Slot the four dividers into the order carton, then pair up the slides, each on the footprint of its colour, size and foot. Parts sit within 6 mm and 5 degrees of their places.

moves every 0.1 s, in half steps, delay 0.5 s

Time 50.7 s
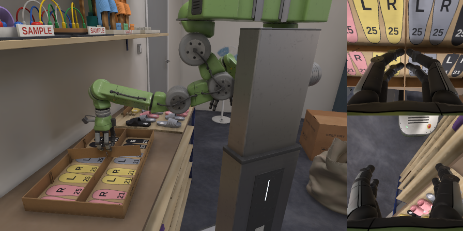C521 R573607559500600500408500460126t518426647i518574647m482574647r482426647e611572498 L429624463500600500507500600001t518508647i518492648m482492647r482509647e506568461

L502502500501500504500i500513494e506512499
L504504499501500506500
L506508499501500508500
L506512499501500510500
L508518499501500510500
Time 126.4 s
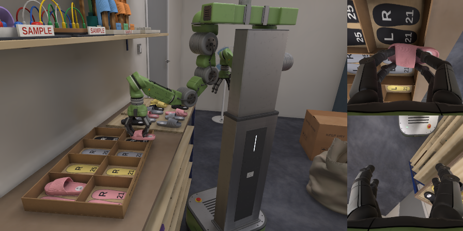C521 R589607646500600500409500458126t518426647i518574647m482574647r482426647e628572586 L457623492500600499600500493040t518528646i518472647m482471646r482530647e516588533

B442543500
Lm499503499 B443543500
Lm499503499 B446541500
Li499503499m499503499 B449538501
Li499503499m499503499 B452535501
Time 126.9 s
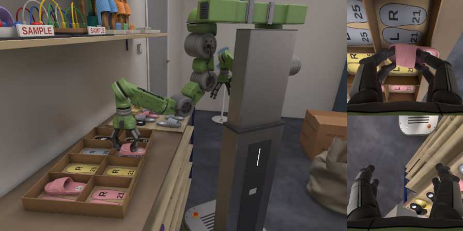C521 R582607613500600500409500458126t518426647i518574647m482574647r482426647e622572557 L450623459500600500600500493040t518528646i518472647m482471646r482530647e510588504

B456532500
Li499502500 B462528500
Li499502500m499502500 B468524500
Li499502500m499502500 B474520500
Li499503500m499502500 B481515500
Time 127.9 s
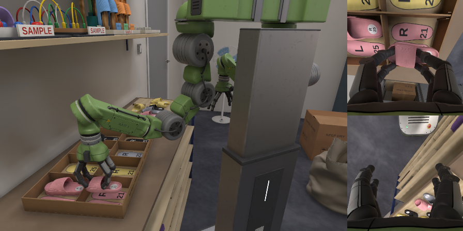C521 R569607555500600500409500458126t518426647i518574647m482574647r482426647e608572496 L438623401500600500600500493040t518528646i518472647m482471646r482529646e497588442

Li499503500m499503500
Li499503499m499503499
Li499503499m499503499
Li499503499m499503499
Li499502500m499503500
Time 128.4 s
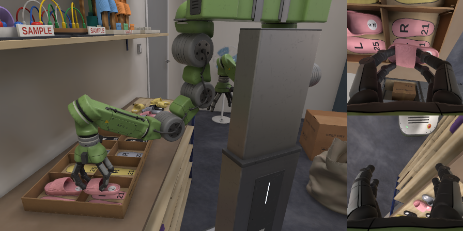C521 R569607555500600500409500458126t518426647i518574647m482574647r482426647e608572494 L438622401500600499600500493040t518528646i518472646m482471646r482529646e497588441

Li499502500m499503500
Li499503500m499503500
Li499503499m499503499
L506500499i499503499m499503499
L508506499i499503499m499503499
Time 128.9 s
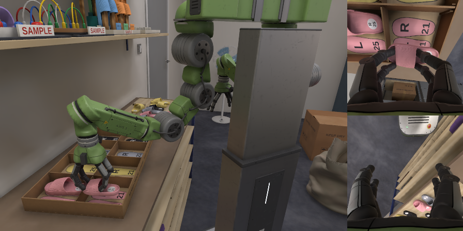C521 R569607554500600500409500458126t518426647i518574647m482574647r482426647e608572494 L437623400500600500600500493040t518528646i518472646m482472646r482529646e496588441

L510514501i499503500m499502500
L508522501500498500500i499503500m499502500e507510505
L504530499i499503500m499503500e509506505
L502538500i499503499m499503499e509508505
L502540500i499503499m499503499
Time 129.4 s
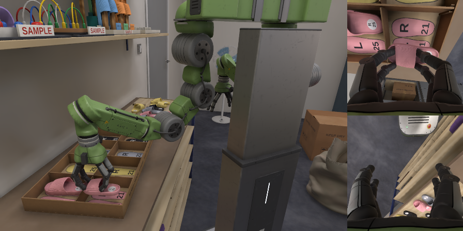C521 R569607554500600500409500458126t518426647i518574647m482574647r482426647e608572494 L438623400500600500600500493040t518528646i518472646m482472646r482530646e497588441

L502538500i499503499m499503499
L502534500i499502500m499502500r499495499
L502528500i499502500m499502500r499495499
L502520502i499502500m499503500
L502510500i499503499m499503499r499496499
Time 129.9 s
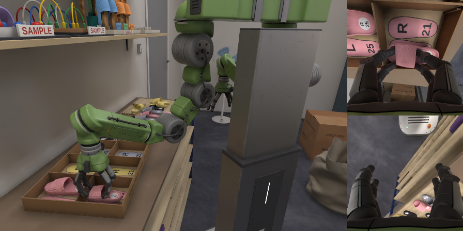C521 R569607554500600500409500458126t518426647i518574647m482574647r482426647e608572495 L439632400500600500600500494040t518528646i518472646m482472646r482529646e499591442

Li499503499m499503499r499496499
Li499503499m499503499r499496499
Li499503499m499503499r499496499
Li499503499m499503499r499496499
Li499501500m499502500r500498500
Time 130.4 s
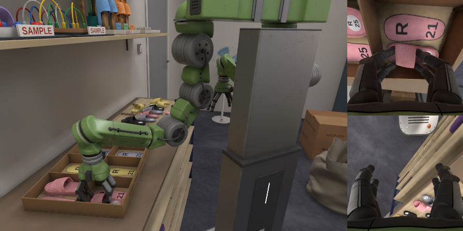C521 R569607554500600500409500458126t518426647i518574647m482574647r482426647e608572495 L439639400500600500600500494040t518528646i518472647m482471647r482529646e500594443

Lt500499500i500500501m500500501r500499500
Lt500501500i500499500m500499500r500501500
Lt500502500i500499500m500498500r500502500
Lt500503500i500498500m500498500r500503500
Lt500503500i500497500m500497500
Li500498500m500498500
Li500498500
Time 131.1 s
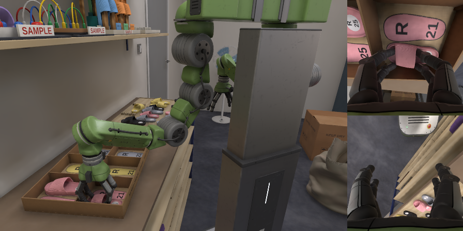C521 R569607554500600500409500458126t518426647i518574647m482574647r482426647e608572495 L439639400500600500600500494041t518528646i518471647m482471647r482530647e500594443

L502496502t500501500m500499500
L502486502
L500470500
L500454500t500501501
L501446504
L501442508
L495450525
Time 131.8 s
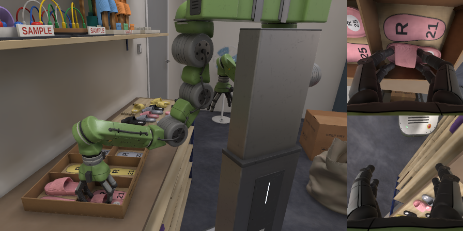C521 R569607554500600500409500458126t518426647i518574647m482574647r482426647e608572495 L439638400500600500600500494048t518532646i518468647m482468646r482533646e500594443

L487468554502502500500
L483484585502504500500
L479494607500504500500
L479498622500504500500
L482498625500504500500
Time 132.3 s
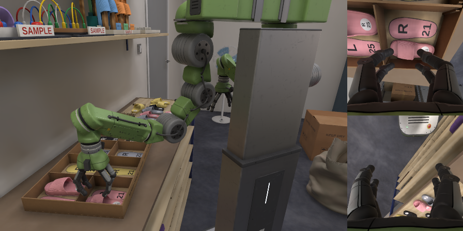C521 R569607554500600500409500458126t518426647i518574647m482574647r482426647e608572495 L438627401500600499600500494049t518533647i518468647m482468646r482533646e499589442

L486500627502504500500
L492500626502504500500
L498500625502504500500
L502500627502504502500
L506500626502504502500
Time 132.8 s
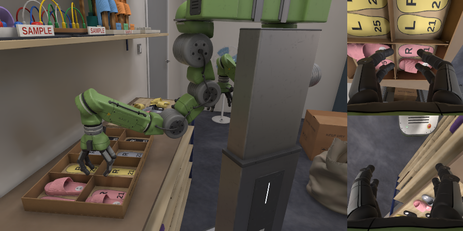C521 R569607554500600500409500458126t518426647i518574647m482574647r482426647e608572494 L434623423500600499600500491049t518533647i518468647m482468646r482533646e501588449

L510498628502504500500
L516500627502504500500
L520502624
L523504620504504499500
L524508608
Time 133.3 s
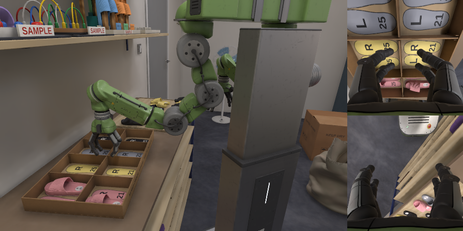C521 R569607554500600500409500458126t518426647i518574647m482574647r482426647e608572494 L432623460500600499599500487049t518533647i518468647m482468646r482533646e503588456

L524512592502502500500
L521514570502502500500
L516512544
L509510521
L503506508
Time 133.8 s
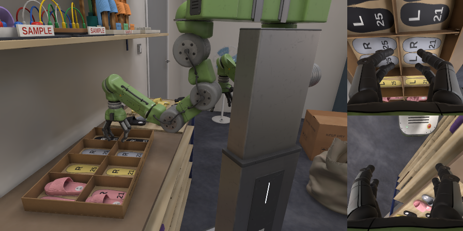C521 R569607554500600500409500458126t518426647i518574647m482574647r482426647e608572494 L437624492500600499599500484049t518533647i518468647m482468646r482533646e501589463

hold
hold
hold
L502498500
hold
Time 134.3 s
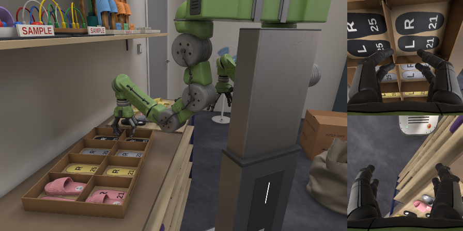C521 R569607554500600500409500458126t518426647i518574647m482574647r482426647e608572494 L440627506500600499599499483049t518533647i518468647m482468646r482533646e500592466

B501499500
B504497500
B510493500
B516488500
B522483499
B528479499
B533475499
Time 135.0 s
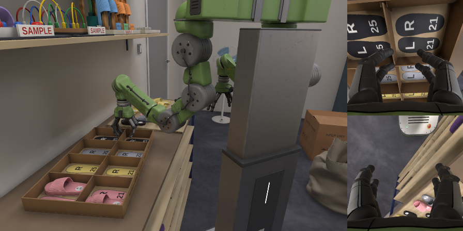C521 R569607555500600500409500458126t518426647i518574647m482574647r482426647e608572495 L440627506500600500599499483049t518533647i518468647m482468646r482533646e500592467

B537472499
B541469499
B546466499
B550463498
B553461498
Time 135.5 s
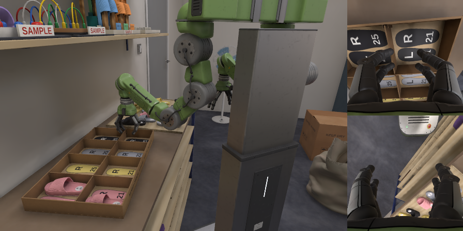C521 R572607567500600500409500458126t518426647i518574647m482574647r482426647e612572510 L443627519500600500599500483049t518533647i518468647m482468646r482533646e504592482

B555459498
B557457499
B559455498
B560455498
B560455498
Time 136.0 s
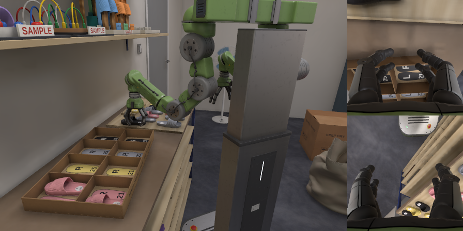C521 R578607592500600500409500459126t518426647i518574647m482574647r482426647e617572533 L449627545501600500598499482049t518533647i518468647m482468646r482533646e508592505

B560455498
B559455498
B558456498
B556458499
B554460499
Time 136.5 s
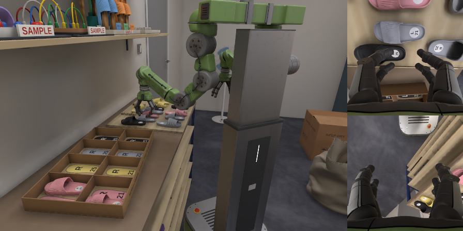C521 R588607633500600500409500459126t518426647i518574647m482574647r482426647e627572577 L459627587500600500598500482049t518533647i518468647m482468646r482533646e519592550

B551462499
B547465498
B543468498
B539471499
B535474499
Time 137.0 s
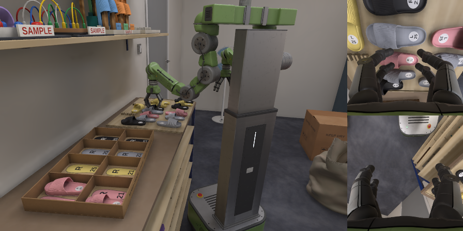C521 R597607671500600500408500460126t518426647i518574647m482574647r482426647e636572613 L468627625500600500598500481049t518533647i518468647m482468646r482533646e527592587

B530478499
B524482499
B518486500
B513490500
B508494500
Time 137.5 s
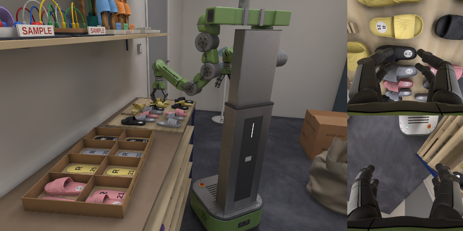C521 R604607697500600500408500460126t518426647i518574647m482574647r482426647e641572636 L474627651500600500598500481049t518533647i518468647m482468646r482533646e533592610

hold
hold
hold
hold
hold
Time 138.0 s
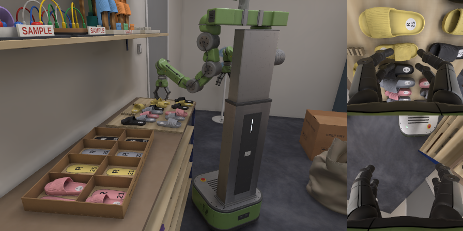C521 R608607712500600500408500461126t518426647i518574647m482574647r482426647e645572651 L478627667500600500598500480049t518533647i518468647m482468646r482533646e537592625

hold
hold
hold
hold
L499500496t500502500i500498500m500498500r500502500
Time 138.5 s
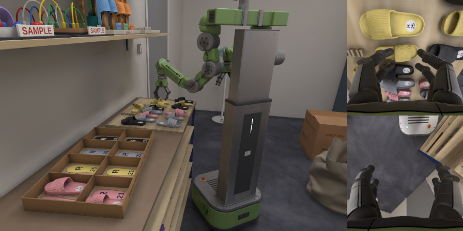C521 R607607712500600500408500461126t518426647i518574647m482574647r482426647e645572651 L478627666500600500598499480049t518533647i518468647m482468646r482533646e536592626

L495504495t500503500i500497500m500497500r500503500
L493512491500498500500
L493518491500498502500e501508496
L495524493e505508495
L499528496
